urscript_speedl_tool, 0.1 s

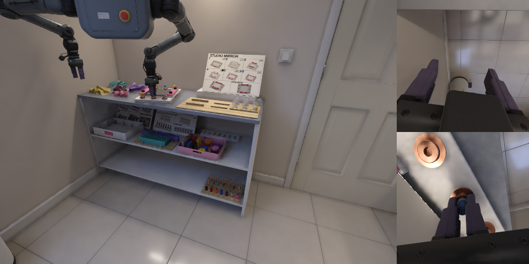R -326 365 1372, 0 100 0, -48 0 -88, 15. L -850 248 1394, 0 100 0, 86 0 -52, 76. Base. Camera 1239, 0 44 90, 100 -1 0

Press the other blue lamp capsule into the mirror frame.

speedl(in_tool([0.000, -0.001, 0.022, 0.00, 0.00, 0.00]), a=5) # right
rq_move(255) # right
speedl(in_tool([0.000, 0.000, 0.000, 0.00, 0.00, 0.00]), a=5) # left
rq_move(48) # left
set_base([0.000, 0.000, 0.00])
